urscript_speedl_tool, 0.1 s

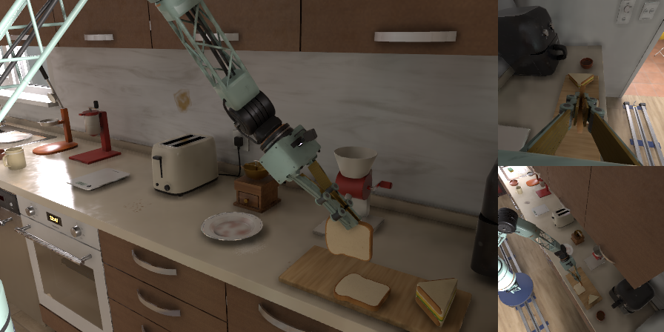R 222 436 894, 65 69 -31, -57 17 -81, 7. Base. Camera 636, -1 32 95, 100 2 0

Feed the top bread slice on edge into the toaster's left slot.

speedl(in_tool([-0.116, -0.071, -0.205, 0.22, -0.08, -0.32]), a=5)
rq_move(243)
set_base([0.000, 0.000, 0.00])
